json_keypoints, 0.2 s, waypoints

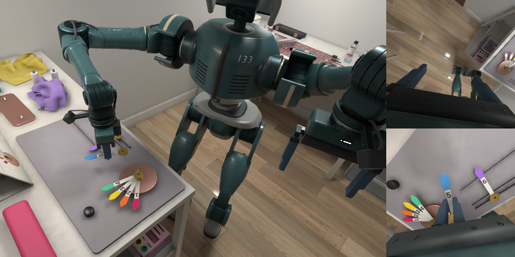R 433 -216 76, 0 0 -100, -72 -70 0, 11. L 454 305 322, 0 0 -100, 0 -100 0, 110. Base. Camera 840 193 664, -72 -26 -65, -43 90 12
{"right": {"points": [433.0, -215.9, 196.1, 443.7, -205.1, 76.1, 421.4, -227.0, 76.2]}, "left": {"points": [454.1, 305.4, 441.9, 454.0, 240.5, 321.9, 453.9, 370.5, 321.9]}, "base": [0.0, 0.0, 0.000]}

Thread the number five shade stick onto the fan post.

{"right": {"points": [452.5, -182.3, 196.3, 460.5, -175.4, 76.3, 445.2, -188.6, 76.2]}, "left": {"points": [453.9, 305.5, 442.0, 453.9, 240.4, 322.0, 453.7, 370.4, 322.0]}}
